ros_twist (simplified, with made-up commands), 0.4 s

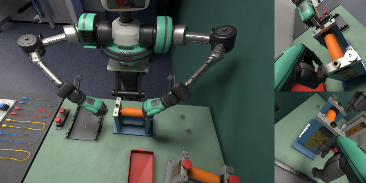R 387 -128 171, 0 -1 -100, 2 100 -1, 34, tips 15 22 124, 24 71 125, 6 71 125, -10 40 66, -21 39 60. L 419 148 231, 0 -1 -100, -8 100 -1, 8, tips 16 -32 124, 15 -65 125, 7 -44 71, -10 -40 63, -21 -40 57. Base. Camera 775 98 849, -62 -3 -78, -6 100 1

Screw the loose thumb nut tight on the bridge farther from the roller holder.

right_twist: {linear: {x: 0.000, y: 0.000, z: 0.000}, angular: {x: 0.00, y: 0.00, z: 0.00}}
right_gripper: {position: 0.034}
right_thumb: {thumb_x: 0.000, thumb_y: 0.000, thumb_z: 0.000}
right_index: {index_x: 0.000, index_y: 0.000, index_z: 0.000}
right_middle: {middle_x: 0.000, middle_y: 0.000, middle_z: 0.000}
right_ring: {ring_x: 0.000, ring_y: 0.000, ring_z: 0.000}
right_little: {little_x: 0.000, little_y: 0.000, little_z: 0.000}
left_twist: {linear: {x: 0.004, y: 0.000, z: 0.000}, angular: {x: 0.00, y: 0.00, z: -0.49}}
left_gripper: {position: 0.000}
left_thumb: {thumb_x: -0.006, thumb_y: 0.012, thumb_z: 0.008}
left_index: {index_x: -0.002, index_y: -0.010, index_z: 0.007}
left_middle: {middle_x: 0.000, middle_y: 0.000, middle_z: -0.009}
left_ring: {ring_x: 0.000, ring_y: 0.000, ring_z: -0.006}
left_little: {little_x: -0.001, little_y: -0.001, little_z: -0.006}
cmd_vel: {linear: {x: 0.000, y: 0.000}, angular: {z: 0.000}}
